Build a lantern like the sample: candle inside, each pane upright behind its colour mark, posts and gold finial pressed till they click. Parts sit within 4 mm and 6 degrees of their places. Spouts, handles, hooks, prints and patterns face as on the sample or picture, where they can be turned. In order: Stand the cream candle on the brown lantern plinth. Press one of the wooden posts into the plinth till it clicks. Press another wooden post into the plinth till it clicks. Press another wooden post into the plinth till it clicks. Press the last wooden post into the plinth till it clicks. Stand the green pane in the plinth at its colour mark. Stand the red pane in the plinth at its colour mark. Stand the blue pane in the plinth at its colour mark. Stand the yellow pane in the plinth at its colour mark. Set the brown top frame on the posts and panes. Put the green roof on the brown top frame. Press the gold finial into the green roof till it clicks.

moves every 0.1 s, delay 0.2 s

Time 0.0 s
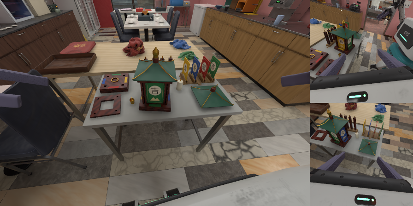C547 R589544313475572564596508528128e630549222 L422547305586544525540471413128e364560226 E487547

hold
R500498500 L500498500
R500492500e500492500 L500492500e500492500
R500484500e500484499 L500484500e500484500
R500478500e500479501 L500478500e500479501
R500474500e501477504 L500475500e500478502
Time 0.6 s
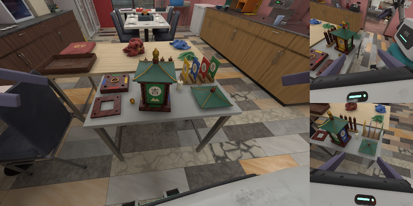C547 R589543313475572564596508528128e630548223 L422546305586544525540471413128e364560226 E487547

R500476500e501477503 L500476500e500478502
R500480500e500480500 L500480500e500480500
R500481500e500480499 L500480500e500480500
R500482500e500481499 L500481500e500481499
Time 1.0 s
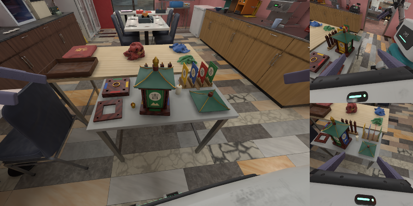C547 R589542313475572564596508528128e631549224 L422545305586544525540471413128e364561227 E487547

R500482500e500482499 L500482500e500481499
R500481500e500481500 L500481500e500480500
R500483500e499482498 L500484500e500481499
R500490500e498486495 L500490500e500486497
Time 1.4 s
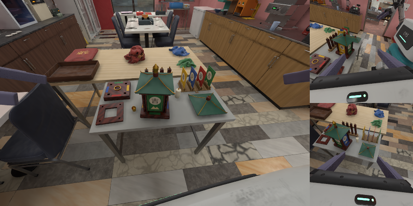C547 R589542313475572564596508528128e631549224 L422545305586544525540471413128e364561227 E487547

Le500494498
L500500500
hold
hold
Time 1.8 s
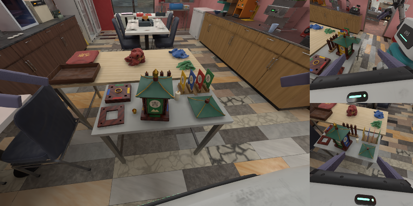C547 R589544313475572564596508528128e630548222 L422547305586544525540471413128e364560226 E487547

hold
B501500502
B503500511
B507500524
R499500501 L499500500 B512500536
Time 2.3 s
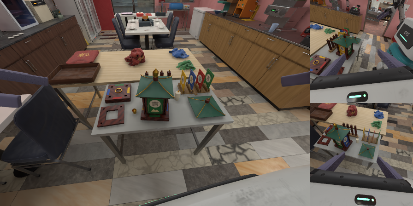C547 R589544313475572564596508528128e630548224 L422547305586544525540471413128e364560226 E487547

B516501547
R499500502 B519501557
L499500500 B520501565
L499500500 B522501570
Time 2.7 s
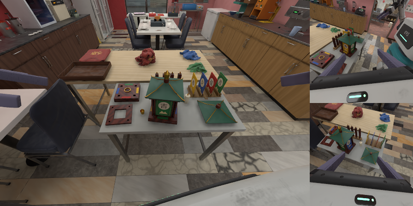C547 R589544313475572564596508528128e630548227 L422547305586544526540471413128e364560224 E487547

B523502572
B523502573
R499500500 B523502571
L500500499 B521501566
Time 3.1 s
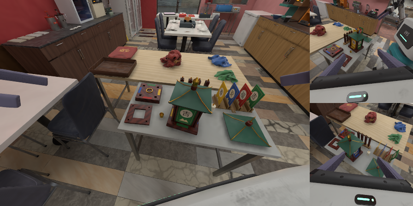C547 R589544313475572564596508528128e630548223 L421547305586544526540471413128e364560226 E487547

B519501560
B516501552
B513501541
R501499499 B509500529
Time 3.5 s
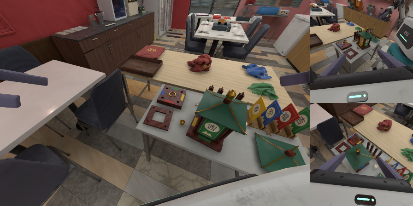C547 R589544313475573564596508528128e630548223 L421547305586544526540471413128e364560226 E487547

L501500500 B505500517
R502500498 L502499500 B504500502
B512500484
B526499466
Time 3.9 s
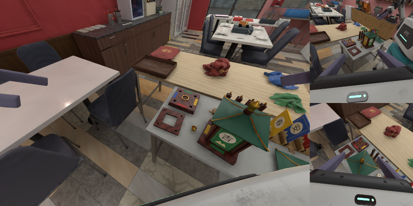C547 R589544313475573564596508528128e630548222 L421547305586544525540471413128e364560227 E487547

R500501503 L500502504 B538498452
L501502505 B545498444
B545498444
R501500499 B538498452
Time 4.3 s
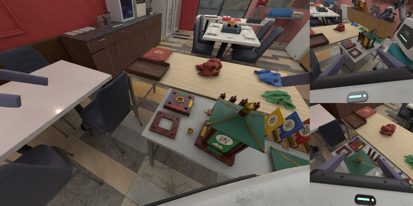C547 R589544313475572565596508528128e630548222 L422547305586544526540471413128e364560226 E487547

B526499467
L500499497 B511500485
R499499498 L498499496
hold
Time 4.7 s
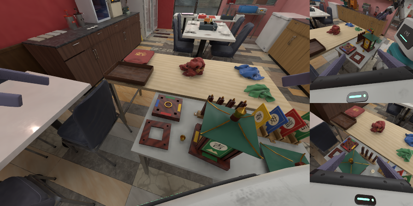C547 R590544312475573564596508528128e630548221 L422547305586544525540471413128e364560226 E487547

hold
R500500502
hold
hold
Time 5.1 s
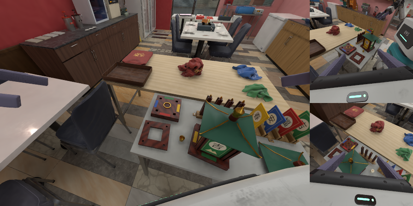C547 R589544313475572564596508528128e630548222 L422547305586544525540471413128e364560226 E487547

hold
hold
E493499
E472497
E445494
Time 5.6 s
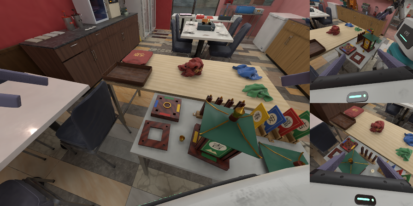C547 R589544313475572564596508528128e630548222 L422547305586544525540471413128e364560226 E487547

E428492
E433493
hold
hold
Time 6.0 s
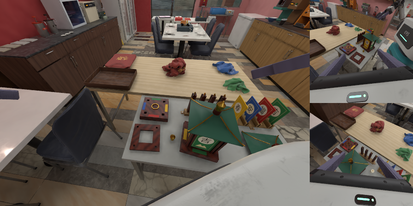C545 R569544332461572557587508549128e629549253 L407547286578544544559471425128e369561196 E474546

hold
hold
hold
hold
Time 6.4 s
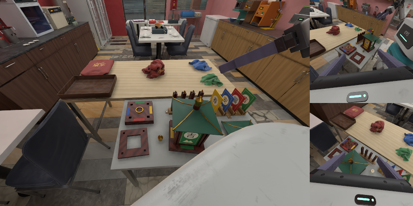C545 R558544339455572553581508558128e627549267 L402547277573544552566471431128e374561183 E468545

hold
R502505501500499500460
R504511502500498500460
R508520504501497500460
R511529505502495500500
R514537506502493500460
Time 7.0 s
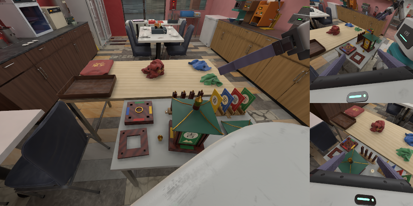C545 R559548340454572552580508560124e626551262 L402547276573544552567471431128e374561183 E468545

R517543508502493500465e493523476
R518546509502492501500e492523480
R518546509502491501500e492519484
R518545508502492500500e493516488
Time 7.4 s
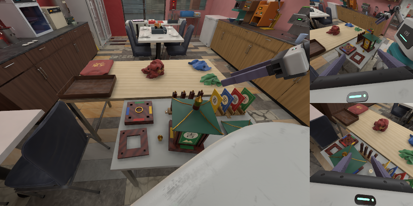C545 R566565343448570549573507568057e624561251 L402547276573544552567471431128e374561183 E468545

R518545507502492499500e494514493
R519546508502492499500e495513497
R519546508502493500500e495512500
R518546507502494500500e496510502
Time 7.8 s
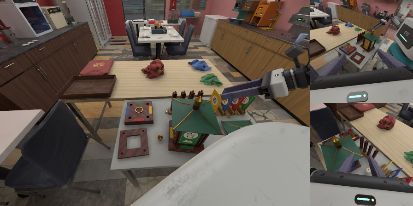C545 R573583346442569544564505576057e621567248 L402547276573544552567471431128e374561183 E468545

R518546507502494499500e496511505
R518546507501494499500e499505509
R519545508501494499500e503498513
R519545508502492499500e502502519
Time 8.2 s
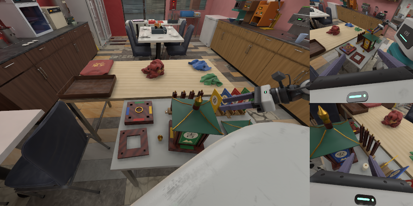C545 R582607350437567539555503584057e619572250 L402547276573544552567471431128e374561183 E468545

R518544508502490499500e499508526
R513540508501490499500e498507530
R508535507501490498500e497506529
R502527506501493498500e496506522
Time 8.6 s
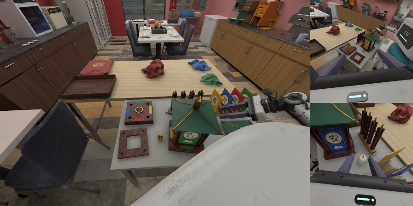C545 R590626354432566531543501590057e619574261 L402547276573544552567471431128e374561183 E468545

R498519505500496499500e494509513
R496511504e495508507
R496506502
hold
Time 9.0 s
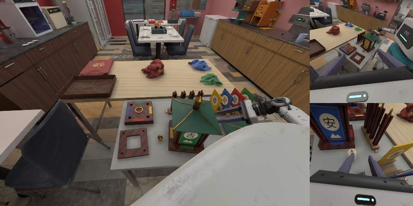C545 R590637356430566525534500594057e617578269 L402547276573544552567471431128e374561183 E468545

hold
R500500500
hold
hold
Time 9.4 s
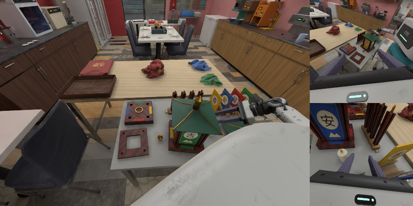C545 R589638356430567525534500594057e617578269 L402547277573544552567471431128e374561183 E468545

R502498497500499500500
R504495492500497500500
R505493484500494501500
R505493478501491501500
R502496473500489501500
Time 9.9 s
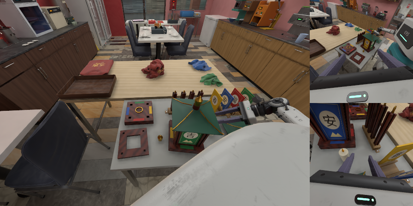C545 R590637354429567523531500595057e617577267 L402547276573544552567471431128e374561183 E468545

R497500472500488500500
R492504477500490500500
R490507483500493499500e498504494
R492506489500495499500
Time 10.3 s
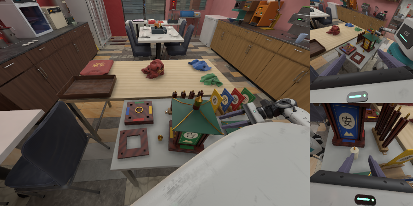C545 R591636344426566513517500599057e618575265 L402547277573544552567471431128e374561183 E468545

R494503494
R497502498499499500500
hold
hold
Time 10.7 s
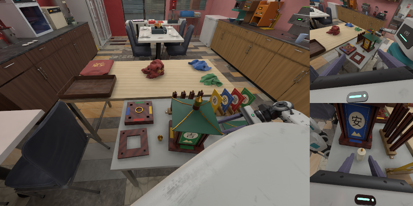C545 R587638338426567507509499600057e618577263 L402548277573544552567471431128e374561183 E468545

hold
hold
R498502500
R495505500
R490509501
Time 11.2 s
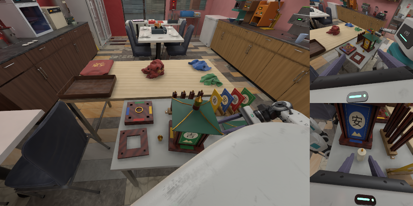C545 R587639338426567506508500600057e618577263 L402548276573544552567471431128e374561183 E468545

R486513502
R483515501
R483515501501500500500
R488511501
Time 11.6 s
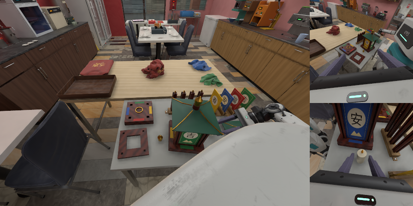C545 R581644339426567506508500600057e617579263 L402548276573544552567471431128e374561183 E468545

R493507501
R496503501
R499501500
hold
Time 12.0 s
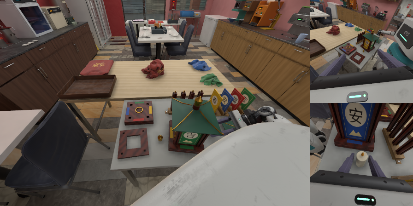C545 R577648339426567507508499600057e616581263 L402548276573544552567471431128e374561183 E468545

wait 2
R500500500500500500460
R500500500500500500460
R500500500500500500460
R500500500500500500460
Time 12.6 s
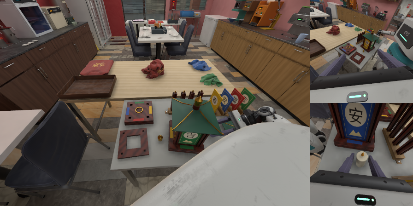C545 R577648339426567507508499600056e615581263 L402548277573544552567471431128e374561183 E468545

R500500500500500500490
R500500500500500500490
R500500500500500500490
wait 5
R500496500
R500491500
R500484502e502497499
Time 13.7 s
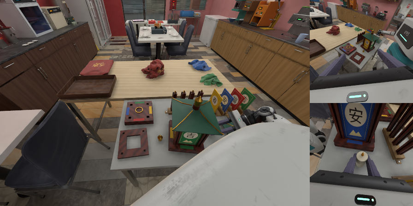C545 R577647339426567507509499600036e616581263 L402548276573544552567471431128e374561183 E468545

R500476506e503495501
R501468512e506490507
R501462517e507487513
R501458524e506486519
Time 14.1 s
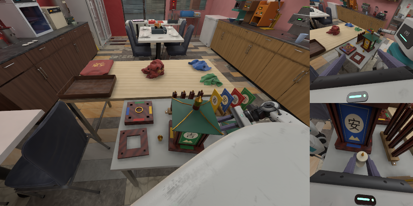C545 R577639341426567507509499600036e617579263 L402548277573544552567471431128e374561183 E468545

R502457528e505484525
R502457530e504483527
R502457530500501500500e503482528
R502457530e501481529
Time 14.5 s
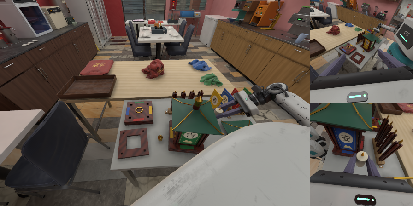C545 R578620352426567506508500600036e619572271 L402547277573544552567471431128e374561183 E468545

R502456530e499478530
R501458530500501500500e498476529
R497460528500502500500e497477526
R488465525500504500500e497482518
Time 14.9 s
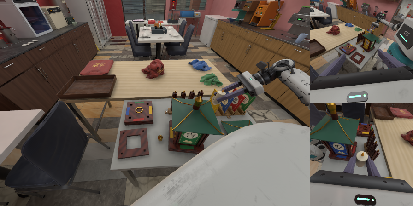C545 R579598367426567507509500600036e620560288 L402547277573544552567471431128e374561183 E468545

R478471522501506500500e498488512
R466478517501508501500e499497505
R457483514500510501500e499501502
R453486513500511501500
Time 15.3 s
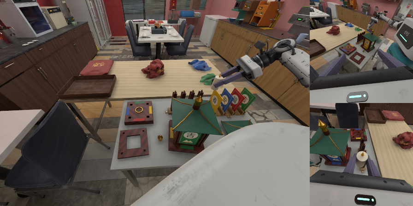C545 R572586376427567512516500599036e619555294 L402547276573544552567471431128e374561183 E468545

R451486513501512501500
R451487512501512500500
R451487512500512500500
R451487512500512501500
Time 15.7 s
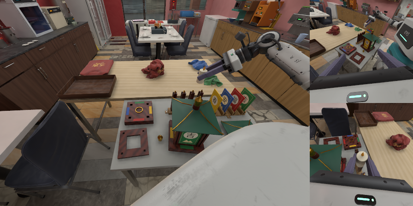C545 R550580382430567525533500594036e618554295 L402548277573544552567471431128e374561183 E468545

R451487512500511501500
R451489512501511501500
R451492512501511500500
R452497513500511500500
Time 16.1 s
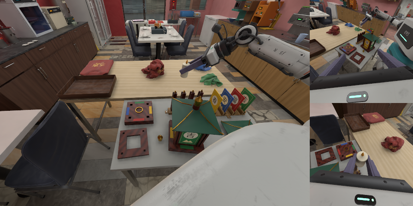C545 R526573388436567538551500586036e614542304 L402548277573544552567471431128e374561183 E468545

R453503514500510500500
R452509514501509501500
R452513515501508501500e465480530
R453515515500508500500
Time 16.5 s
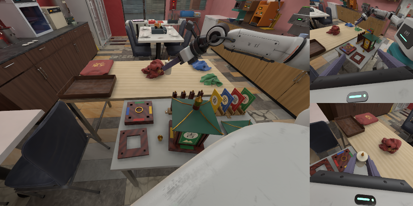C545 R507573393442567546562500578036e607533313 L402548277573544552567471431128e374561183 E468545

R453515515500508500500
R453515515501508500500
R453515515501508500500
R453514515501509500500
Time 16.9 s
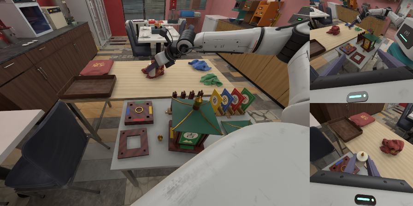C545 R483581400448567553572500569036e583523329 L402548277573544552567471431128e374561183 E468545

R453514515500509500500e442498516
R453515516500508500500e441502512
R454515515501508500500e441507508
R460516511501509500500
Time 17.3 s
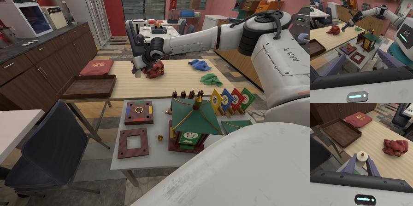C545 R464586405455567558579501561036e565522335 L402547276573544552567471431128e374561183 E468545

R468518507501510500500
R483522498501510500500
R499527488501511500500
R514531479501513500500
